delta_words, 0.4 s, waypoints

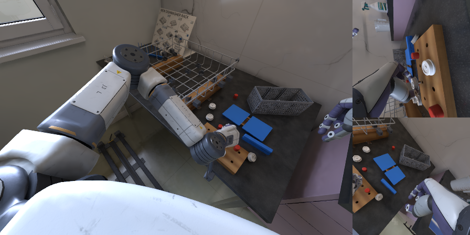R 396 279 165, -13 97 -22, 49 26 83, 5, tips 15 32 125, 16 61 125, 6 44 74, -10 40 66, -21 39 59. L 192 456 271, 2 67 74, -100 0 2, 16, tips 15 -25 124, 15 -68 125, 7 -44 64, -10 -42 57, -22 -40 52. Base. Camera 513, 0 79 62, 100 0 0

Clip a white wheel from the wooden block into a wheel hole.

R right 0 open 1t500500499i500500500m500500500r500500500l500500500 L left 25 up 78 away 5 tipnear 7 ccw 6 tipright 1 close 15t501486497i502514496m500499499r499499499l500500500 B500500500
